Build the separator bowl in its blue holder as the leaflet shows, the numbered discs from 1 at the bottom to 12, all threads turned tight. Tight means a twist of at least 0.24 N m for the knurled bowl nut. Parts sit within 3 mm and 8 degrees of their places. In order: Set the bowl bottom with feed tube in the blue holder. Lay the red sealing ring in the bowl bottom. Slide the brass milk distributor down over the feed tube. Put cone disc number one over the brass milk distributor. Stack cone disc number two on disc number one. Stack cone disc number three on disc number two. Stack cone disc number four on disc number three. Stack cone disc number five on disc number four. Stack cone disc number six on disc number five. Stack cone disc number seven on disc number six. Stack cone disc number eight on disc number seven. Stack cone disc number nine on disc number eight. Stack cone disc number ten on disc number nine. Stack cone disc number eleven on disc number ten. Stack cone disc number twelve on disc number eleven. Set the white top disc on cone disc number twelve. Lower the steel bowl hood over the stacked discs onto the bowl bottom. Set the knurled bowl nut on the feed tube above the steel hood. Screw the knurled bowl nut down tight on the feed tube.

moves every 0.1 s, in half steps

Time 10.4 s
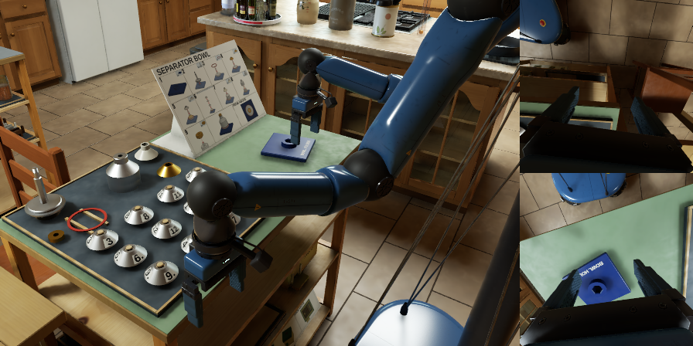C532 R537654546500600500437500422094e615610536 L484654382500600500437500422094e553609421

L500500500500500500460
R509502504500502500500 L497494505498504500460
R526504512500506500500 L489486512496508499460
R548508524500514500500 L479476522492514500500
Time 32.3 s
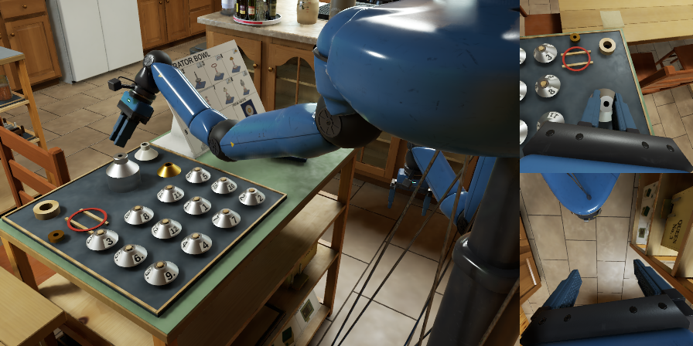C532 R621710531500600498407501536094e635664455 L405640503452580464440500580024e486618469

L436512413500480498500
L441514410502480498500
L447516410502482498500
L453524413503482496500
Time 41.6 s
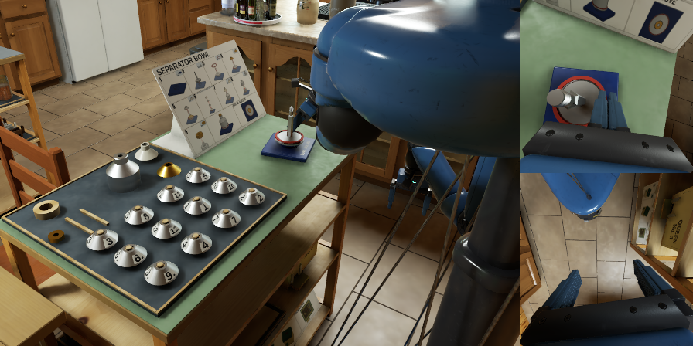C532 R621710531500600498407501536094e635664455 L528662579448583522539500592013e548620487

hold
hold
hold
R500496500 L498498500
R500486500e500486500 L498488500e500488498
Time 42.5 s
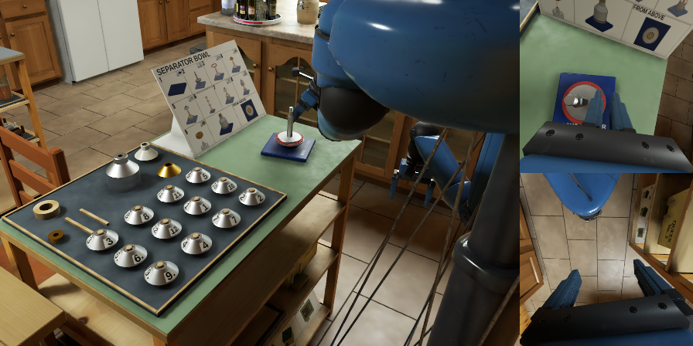C532 R621699531500600498407501536094e635657455 L528652579448583522540500592017e548613487

R500456500e500460500 L500456500e500460500
R500462500e500460500 L500460500e500462498
R500462500e500460500 L500462500e500462500
R500460500e500460500 L500460500e500460500
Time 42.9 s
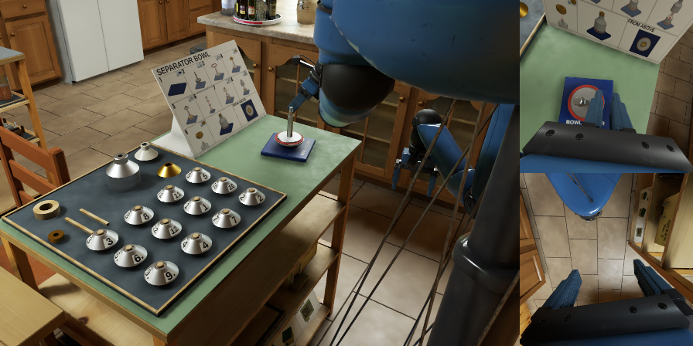C532 R621691531500600498407501536094e635648455 L528643579448583522539500592017e548604487

R500458500e500460500 L500458500e500460500
R500462500e500460500 L500460500e500462500
R500462500e500460498 L500462500e500462498
R500466500e500460498 L500466500e500462498
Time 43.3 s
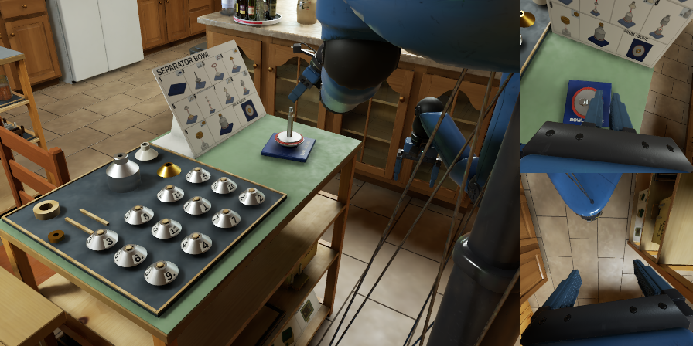C532 R621682531500600498407501536094e635639455 L528634579448583522539500592017e548595487

R500476500e501462496 L500476500e500466498
R500490498e501478496 Le500482498
Re500494498
hold
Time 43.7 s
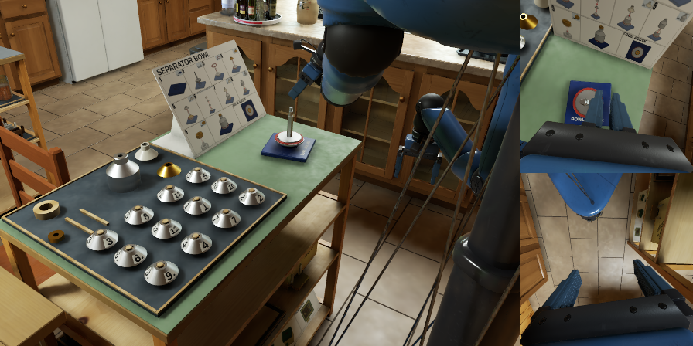C532 R621680531500600498407501536094e635634455 L528633579448583522539500592017e548590487

hold
hold
L484498491502498500540
L464498478502496500540
L438502465500496500540
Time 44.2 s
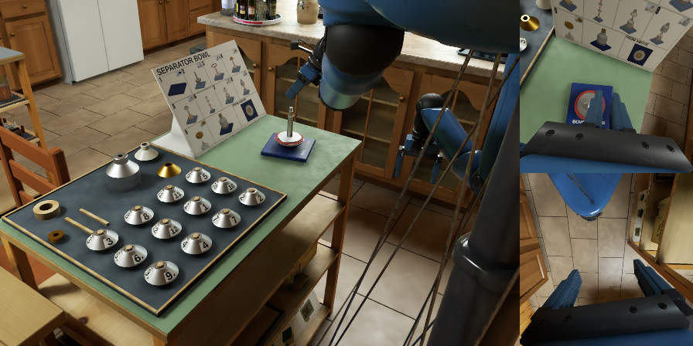C532 R621680531500600498407501536094e635634455 L524633577448582522538500592017e546594485

L419502457500494500540
L408504450500492500540
L404504450500492500540
L405504448498492500500
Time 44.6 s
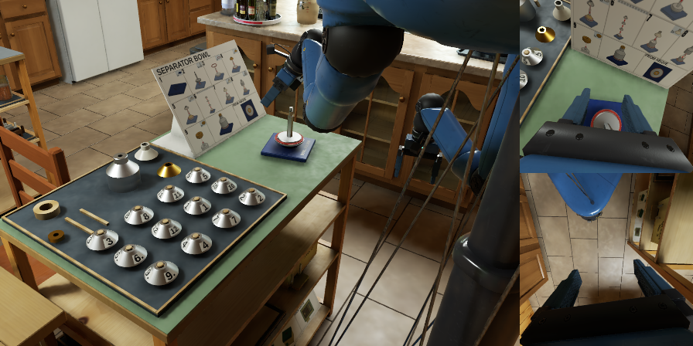C532 R621680531500600498407501536094e635634455 L505633566447583519533499594057e537604477

L405504448498490500500
L405504448500490502500
L405502448500492502500
L403502447500492500500
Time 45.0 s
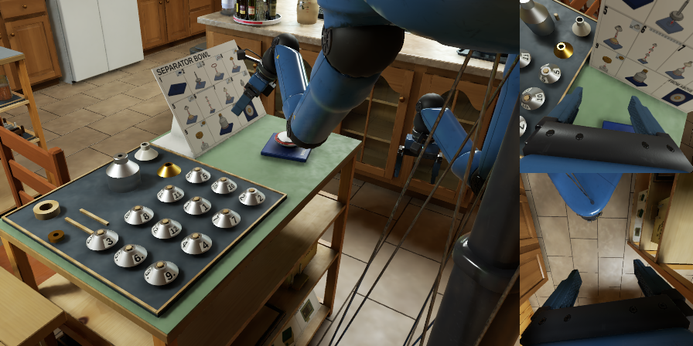C532 R621680531500600498407501536094e635634455 L484634554446583515527500596083e528610470

L402502449500492500500
L404504450500492500500
L405504448500492500500
L407506448500492500500
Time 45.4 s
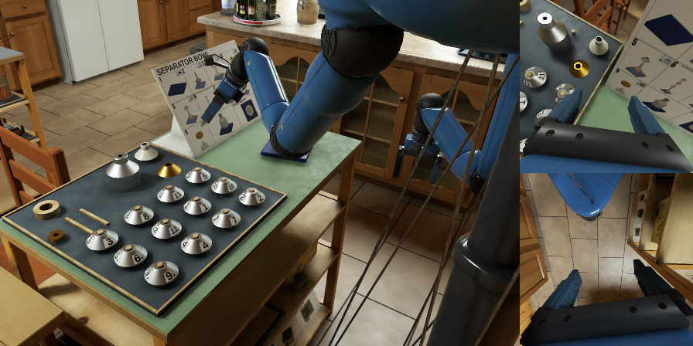C532 R621680531500600498407501536094e635634455 L463635543445583512521500598083e519613464

L408510450500492500500
L410518451500492502500
L416530454500492502500
L426546460500492500500
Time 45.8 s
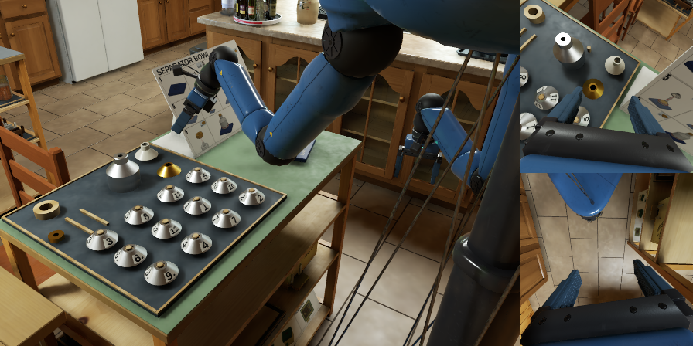C532 R621680531500600498407501536094e635634455 L443640532444583509515500599083e512614459

L437560467500494500500
L456572475
L475576485500498500500
L489562494
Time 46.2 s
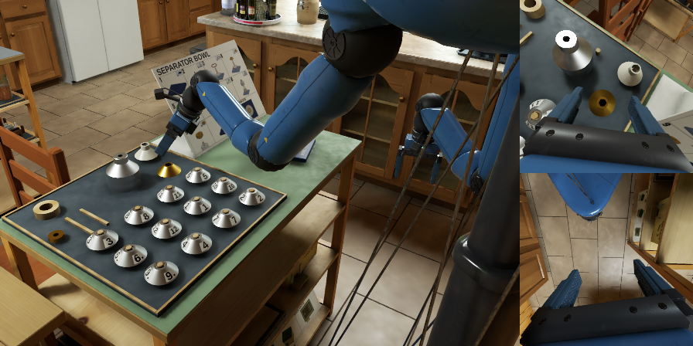C532 R621680531500600498407501536094e635634455 L433655526445583507512500599083e508616456

L496542499
L500522500
L502508498
L502502500
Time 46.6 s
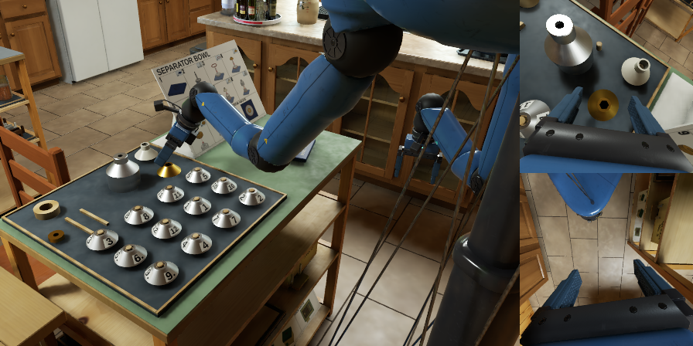C532 R621680531500600498407501536094e635634455 L432661526445583507512500599083e508616455

hold
hold
hold
L500512498
L500526498
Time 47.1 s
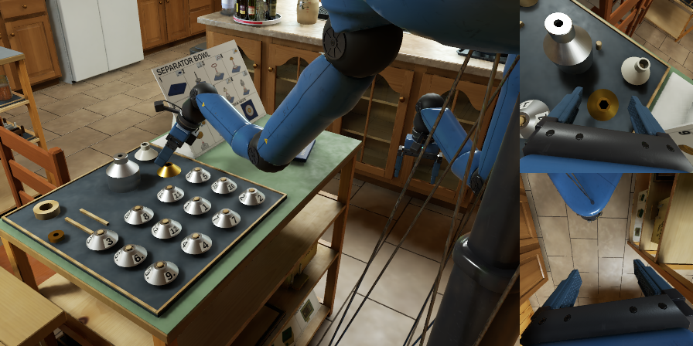C532 R621680531500600498407501536094e635634455 L432662526445583507512500599083e508616455

L500536500
L500540500
L502538500
L502530500
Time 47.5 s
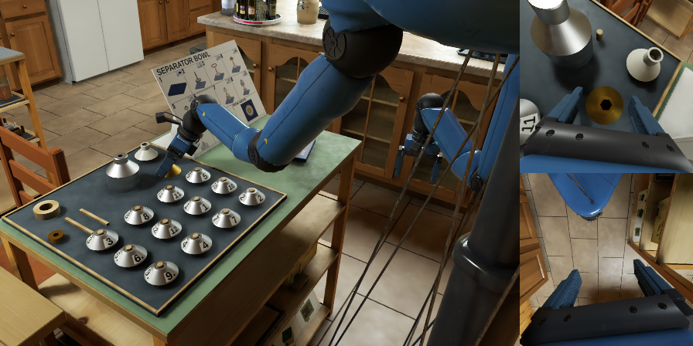C532 R621680531500600498407501536094e635634455 L432671526445583507512500599083e508616455

L500516500
L500506500
L500506500500500500500
L500506500500500500480
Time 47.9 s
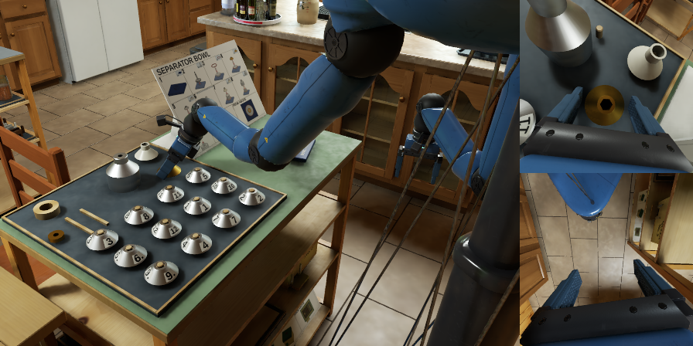C532 R621680531500600498407501536094e635634455 L432672526444582507512500599082e508616456

hold
hold
hold
hold
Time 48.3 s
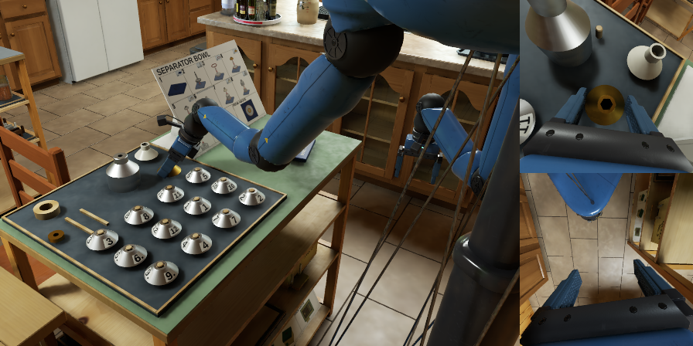C532 R621680531500600498407501536094e635634455 L432672526444582507512500599069e508616456

hold
L500506498500500498491
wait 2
L500490500
L500470500
L504442503500502500500
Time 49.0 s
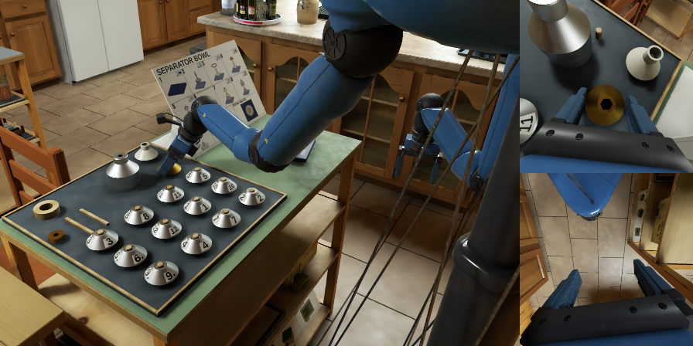C532 R621680531500600498407501536094e635634455 L432669527444583507512500599069e509616455

L515428505500504500500
L534428515500510500500
L554436523500516500500
L573452533500520502500
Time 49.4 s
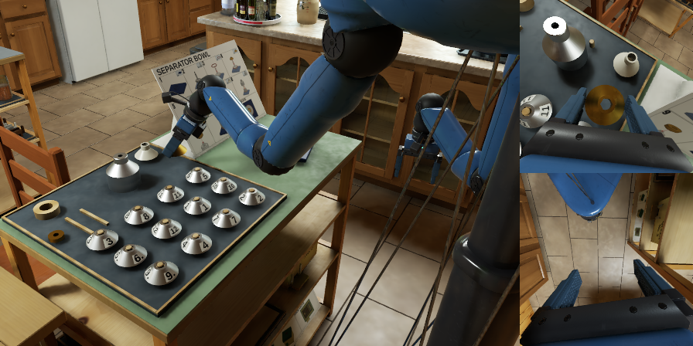C532 R621680531500600498407501536094e635634455 L440654530445583512520499598069e512618455

L586466540500524502500
L591472543500526500500
L591472543500526500500
L592474541500528500500
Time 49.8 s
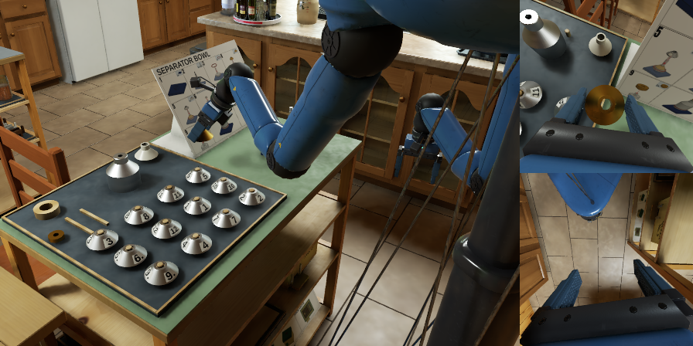C532 R621680531501600498407501536094e635634455 L459647539447582522538500592069e519620455

L592474541500528500500
L591474543500526500500
L593474544500526500500
L593472544500528498500
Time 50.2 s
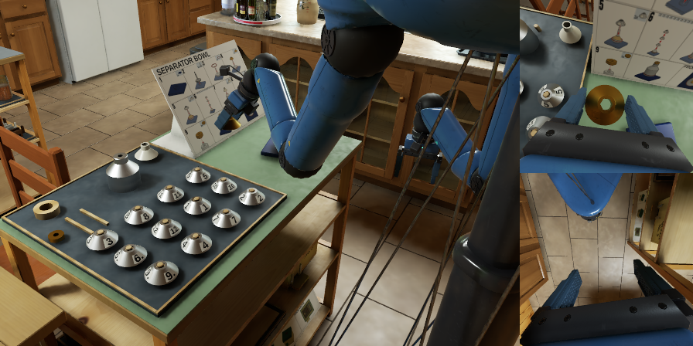C532 R621680531501600498407501536094e635634455 L479642549453582532556500583069e526620457

L592472541500528498500
L594474542500526500500
L594474542500526500500
L594478542500524500500
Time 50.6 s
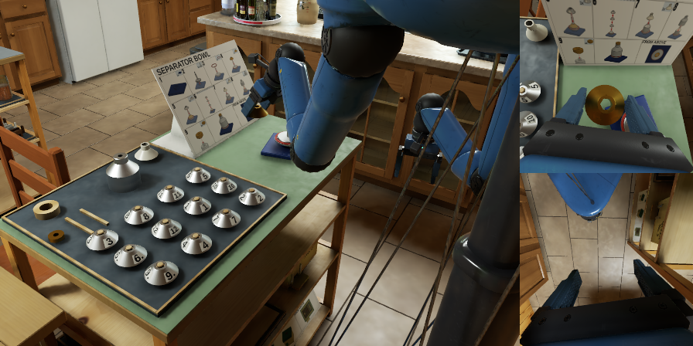C532 R621680531501600498407501536094e635634455 L500636558461582541572500569069e532618461

L594484540500518500500
L590490539500514500500
L583494535500510500500
L562500527
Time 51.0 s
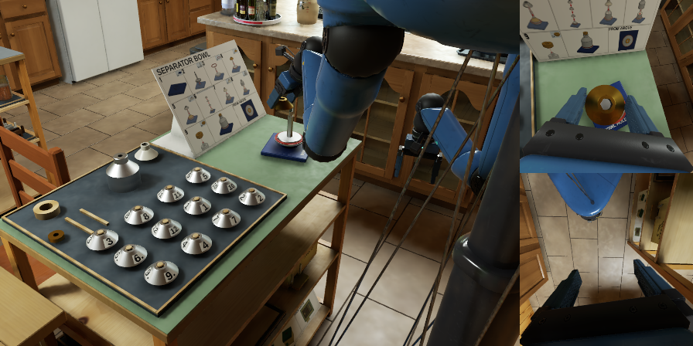C532 R621680531500600498407501536094e635634455 L520634567465582545579501561069e539614466

L540502516
L521502508
hold
hold
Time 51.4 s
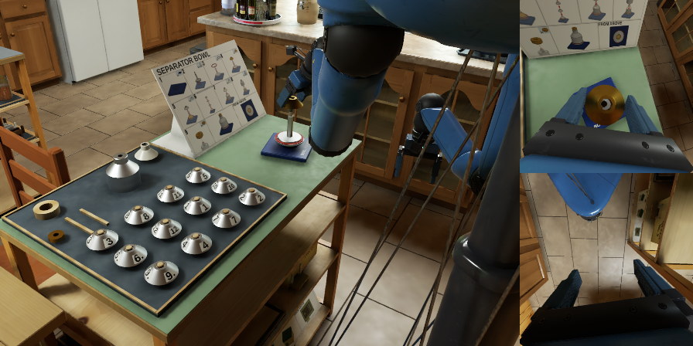C532 R621680531500600498407501536094e635634455 L525634570465582545580501561069e542613468

hold
hold
L500514500500502498500
L500530500500504498500
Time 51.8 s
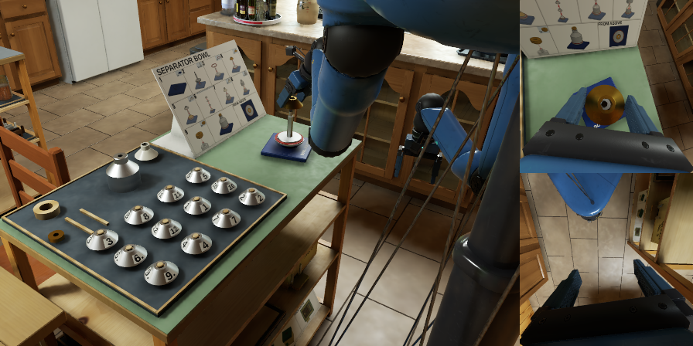C532 R621680531500600498407501536094e635634455 L525636569466583545580500560069e541613467

L500540500
L500542500
L500544498
L500544498
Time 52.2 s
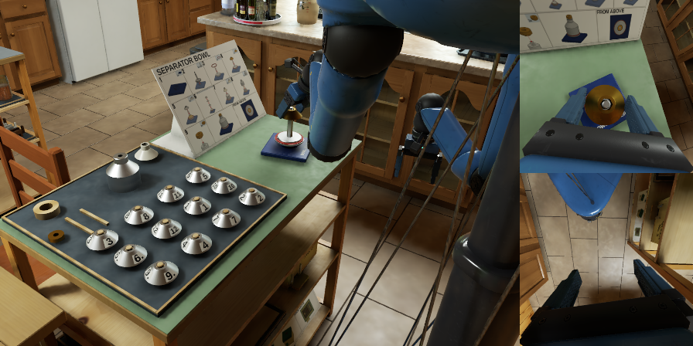C532 R621680531500600498407501536094e635634455 L525645570467583545581500559069e541615465

L500544498
L500542500
L500542500
L500542498
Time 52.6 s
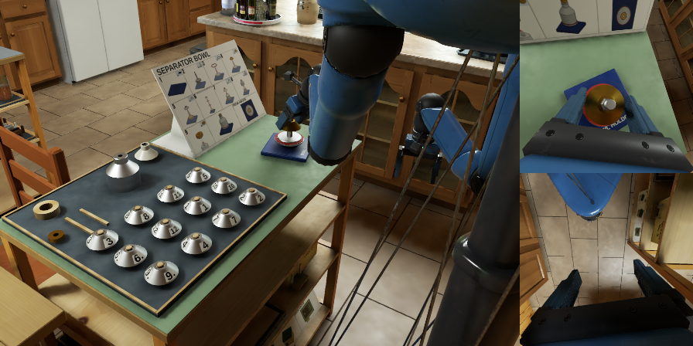C532 R621680531500600498407501536094e635634455 L525655570467583546581500559069e541616464

L500540498
L502532500502500500513
L502518500
hold
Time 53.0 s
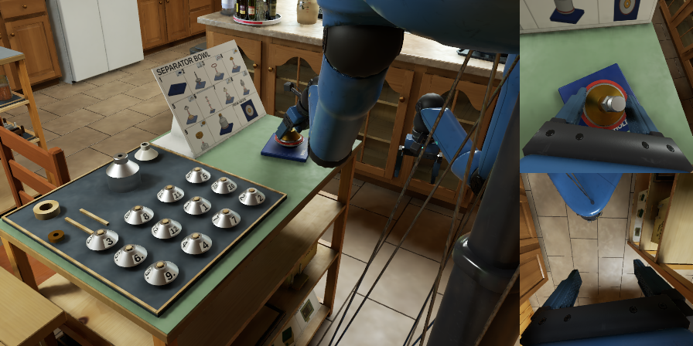C532 R621680531500600498407501536094e635634455 L525662570467582546581500559069e541617463

hold
hold
hold
hold
hold
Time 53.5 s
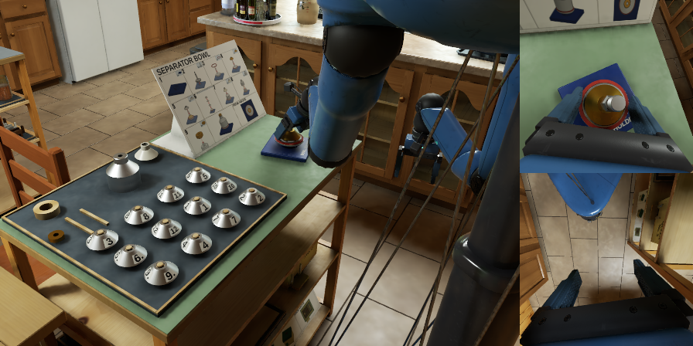C532 R621680531500600498407501536094e635634455 L525662570467582546581500559082e541617463

L506484491
L510468482
L513450466498498500500
L510442449498494500500
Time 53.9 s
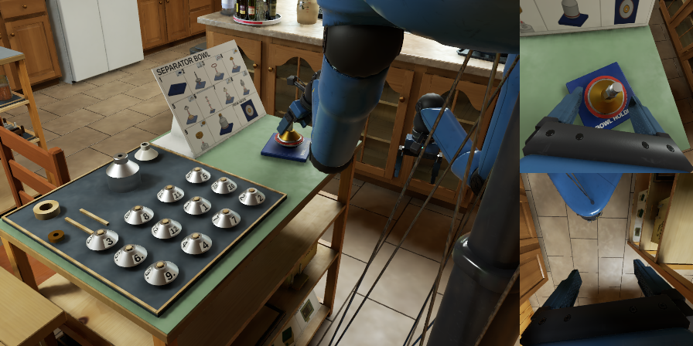C532 R621680531500600498407501536094e635634455 L528654564466582545580500560082e542619460

L485454432500486500500
L455476419500480500500
L438496416498474500500
L429508418498472500500
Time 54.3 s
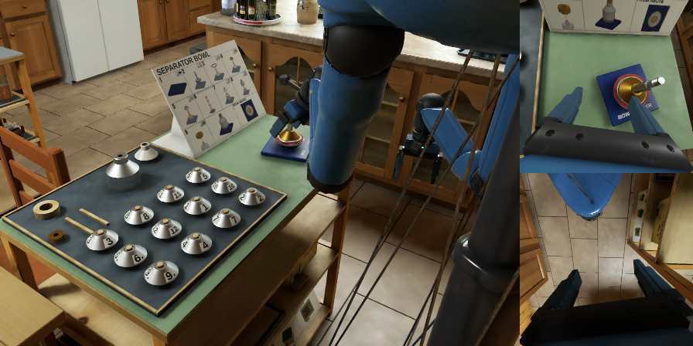C532 R621680531500600498407501536094e635634455 L518649547460583540570499572082e540625449

L427512420500472500500
L427512420500472500500
L427512418498472500500
L429510420498472502500
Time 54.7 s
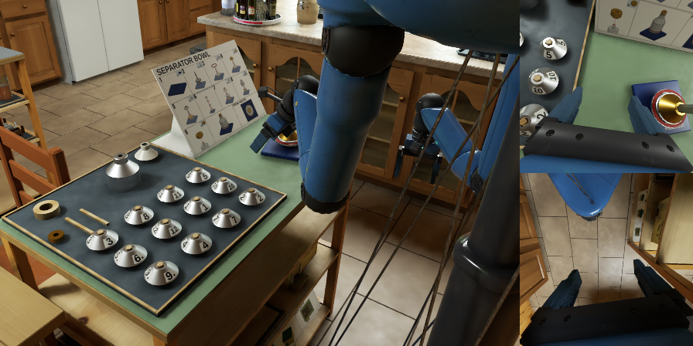C532 R621680531500600498407501536094e635634455 L502652529453583530553499585082e536630437

L429510420498472502500
L429512420500472500500
L429512420500474500500
L431510420498474502500
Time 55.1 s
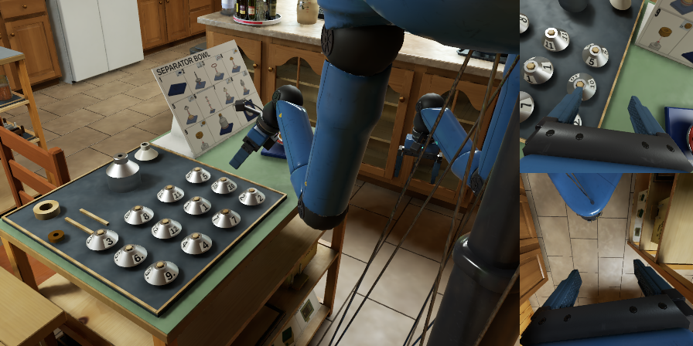C532 R621680531500600498407501536094e635634455 L487654511448583520535499594082e535632427

L431510418498472502500
L431510418500472500500
L431510420500472500500
L433510421498472500500
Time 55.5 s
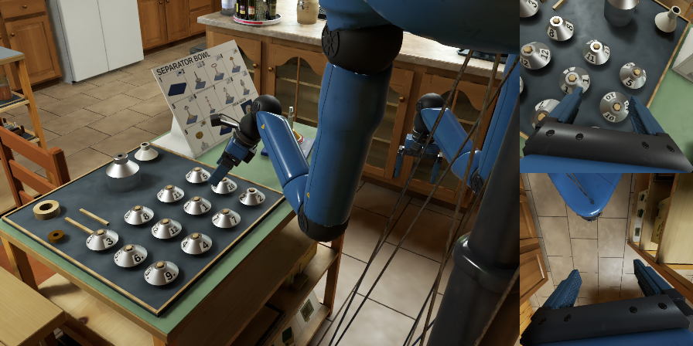C532 R621680531500600498407501536094e635634455 L472657493445583508514500599082e534634420

L436510424498474502500
L441510431500478502500
L454508448500482500500
L470504465500488500500
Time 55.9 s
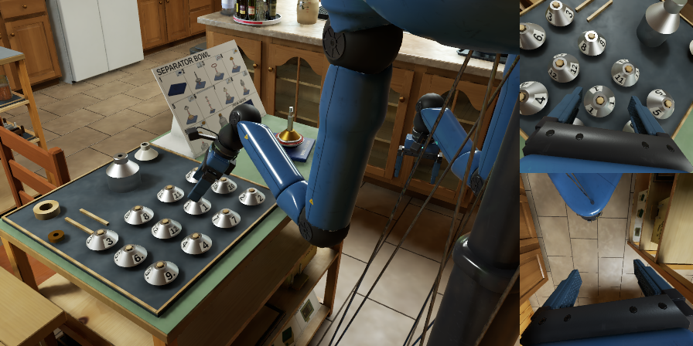C532 R621680531500600498407501536094e635634455 L460659480445584500499500600082e534634416

L485500483498494502500
hold
L500500500
L500500500
hold
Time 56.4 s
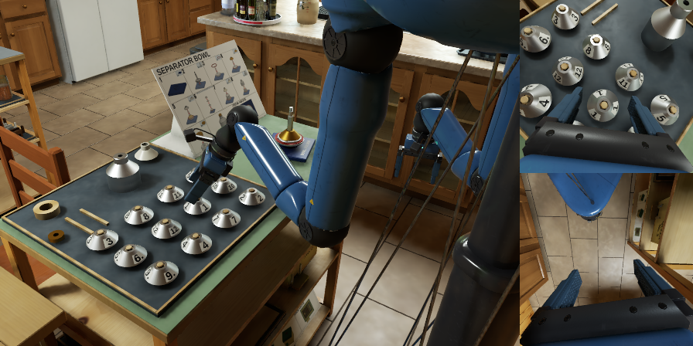C532 R621680531500600498407501536094e635634455 L459659478444583498497501600082e534634416

hold
L500512500
L502526500502500500500
L502536500
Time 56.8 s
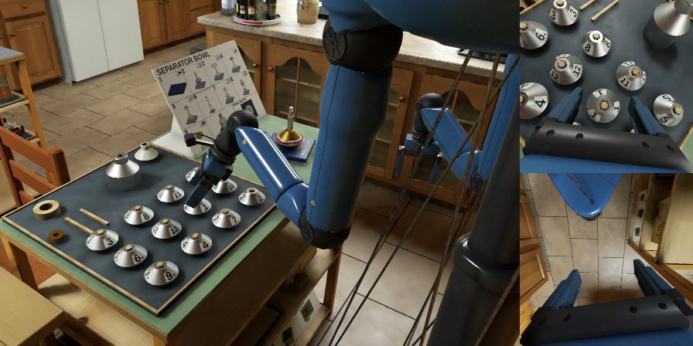C532 R621680531500600498407501536094e635634455 L459663478444583498497500600082e535634415

L502540498
L502536498
L502528500
L500516500
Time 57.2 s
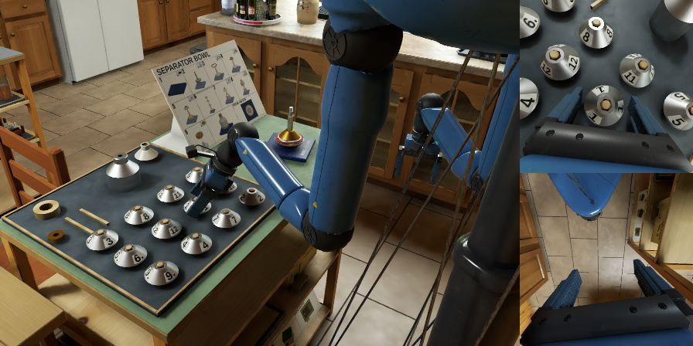C532 R621680531500600498407501536094e635634455 L460670478444583498497500600082e536634413

L500506500500498500500
hold
L500498500500500500481
hold
hold
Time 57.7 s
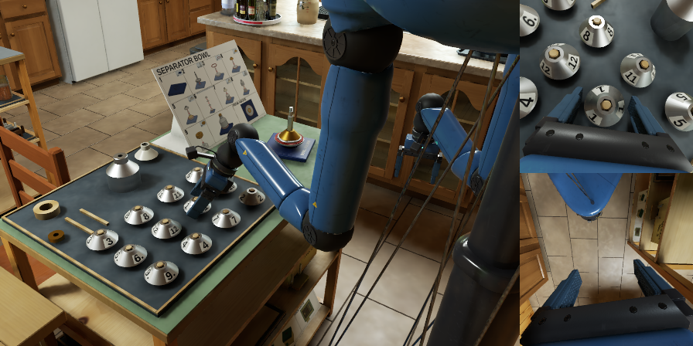C532 R621680531500600498407501536094e635634455 L459670478444583498497500600082e536634413

hold
hold
hold
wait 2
L500480500500500500490
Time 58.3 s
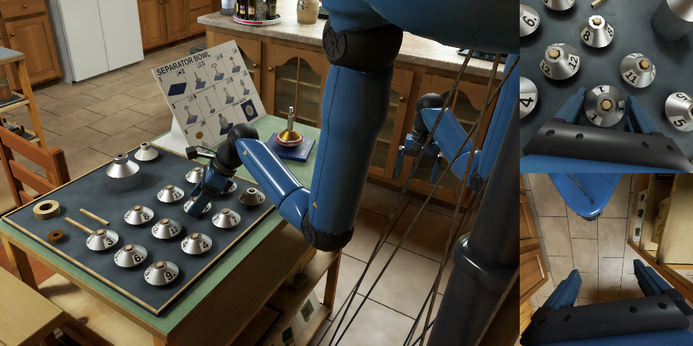C532 R621680531500600498407501536094e635634455 L459670478444583498497500600071e536634413

L502458500
L507436507500502500500
L511424517500504500500
L524422533500510500500
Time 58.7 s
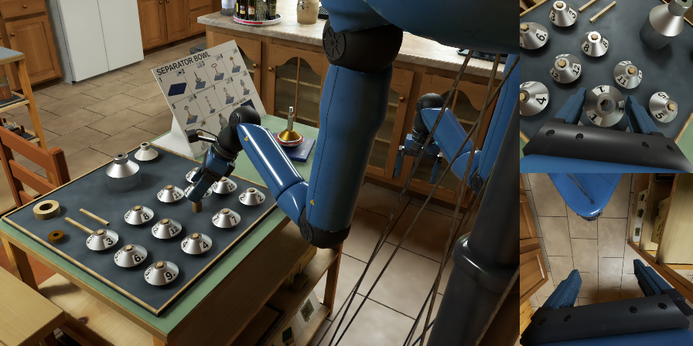C532 R621680531500600498407501536094e635634455 L461658480444583499498500600070e534634416

L536428552500514500500
L549440569500518500500
L557452581500522500500
L560460586500524500500
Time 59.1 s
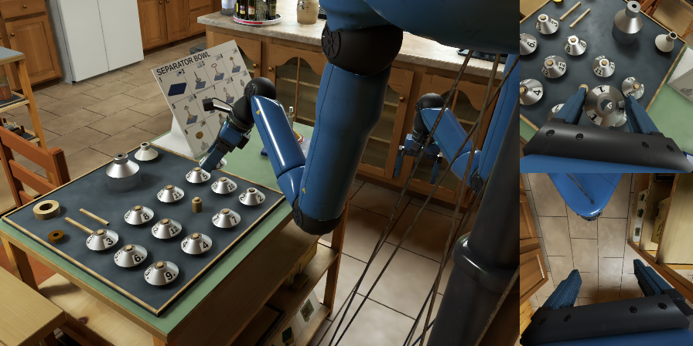C532 R621680531501600498407501536094e635634455 L471644494444583507512500599070e532633425

L562464588500524500500
L562468588500524498500
L563470589500526498500
L565474591500526500500
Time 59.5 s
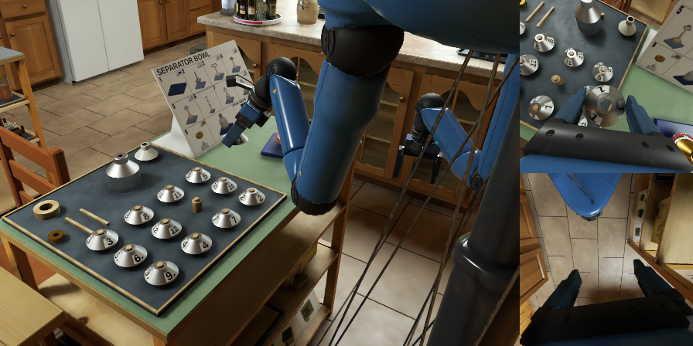C532 R621680531501600498407501536094e635634455 L484637514447583517530500595070e532629438

L565478591502526500500
L565484591502526500500
L567488591500526498500
L567492591500526498500
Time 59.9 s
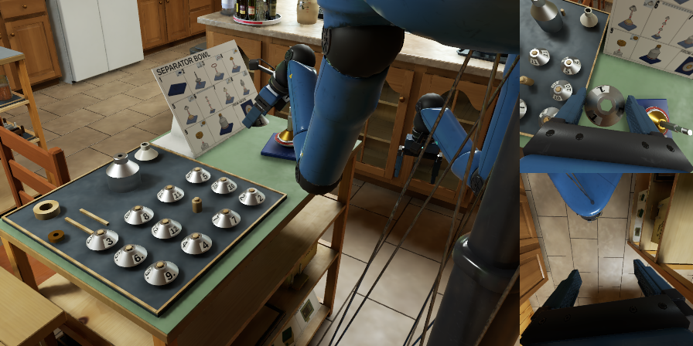C532 R621680531501600498407501536094e635634455 L499633534451583527548500588070e534625450

L567498591502526500500
L567504591502522500500
L567506589500520498500
L564506587500516498500
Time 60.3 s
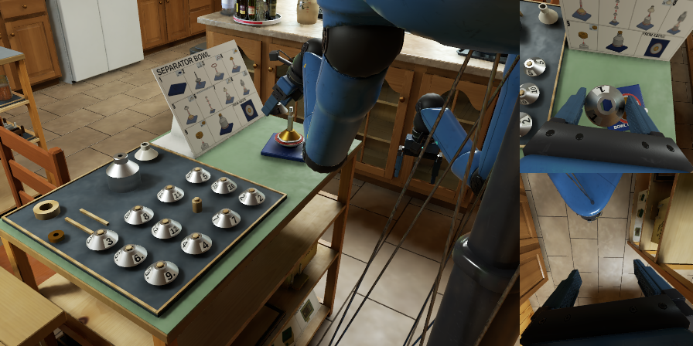C532 R621680531501600498407501536094e635634455 L514633555456583535562500578070e539618462

L557508579502510500500
L544506562
L530504541500502498500
L514502519
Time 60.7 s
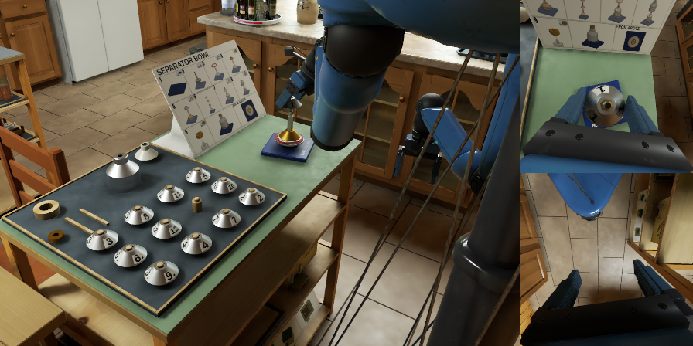C532 R621680531500600498407501536094e635634455 L524635569458583537566500575070e543610471

L503500505
hold
hold
hold
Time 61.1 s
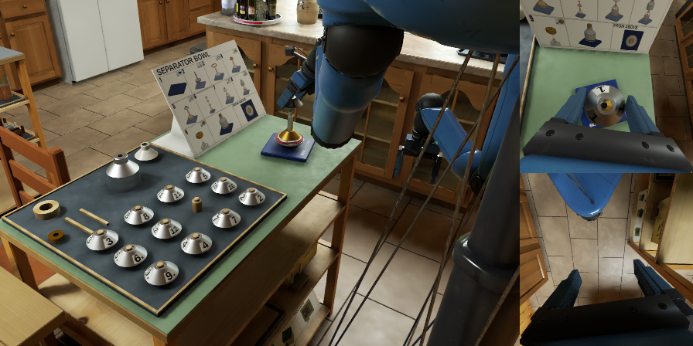C532 R621680531500600498407501536094e635634455 L524635570459583537566500575070e543609472

L500500500
L500502500
L500514500500500502500
L500528498
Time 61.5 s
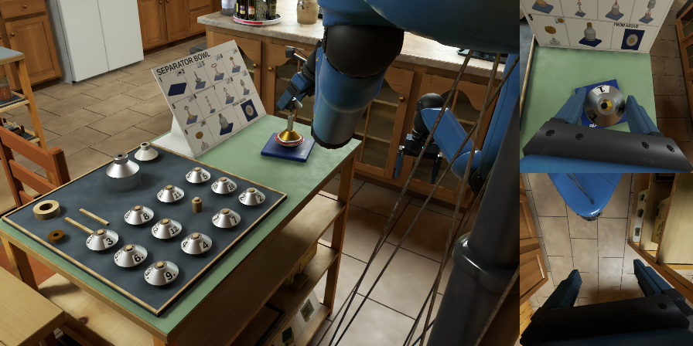C532 R621680531500600498407501536094e635634455 L524637570458583537566501575070e543610471

L500540498
L500544498
L500544498
L500542500
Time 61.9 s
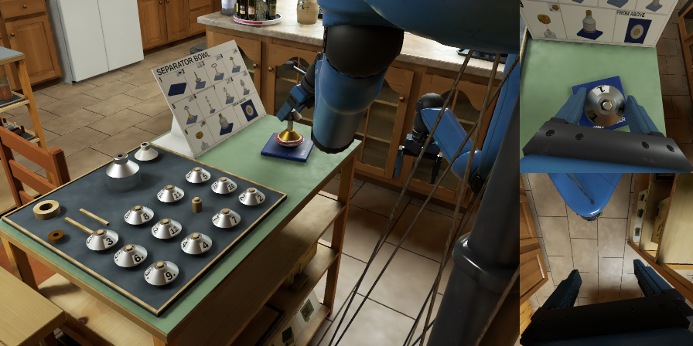C532 R621680531500600498407501536094e635634455 L524647569458583537566501575070e543611469

L500542500
L500540500
L500540498
L500542498
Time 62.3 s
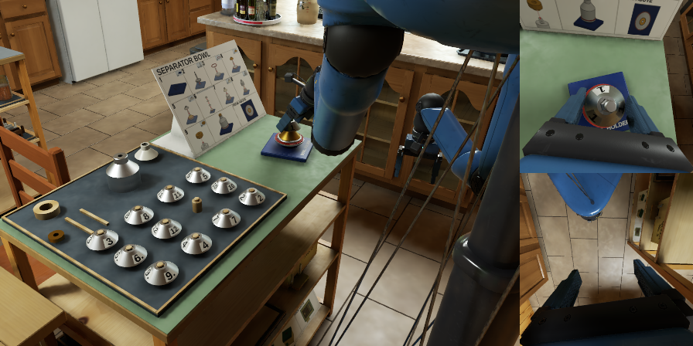C532 R621680531500600498407501536094e635634455 L524656569458583537566500575070e543612468

L500538500
L500532500500500500511
L500518500
hold
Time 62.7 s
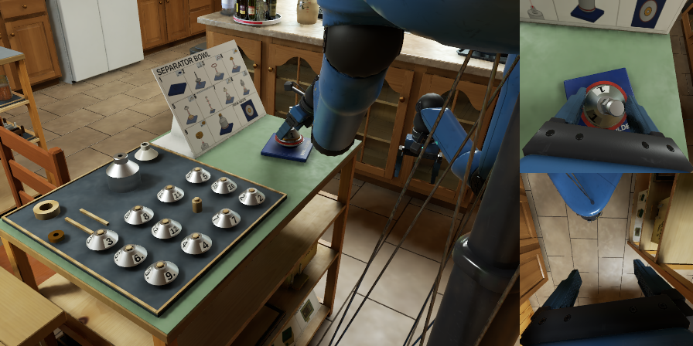C532 R621680531500600498407501536094e635634455 L524662570458583537566501575070e543612468

hold
hold
hold
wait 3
L507486493
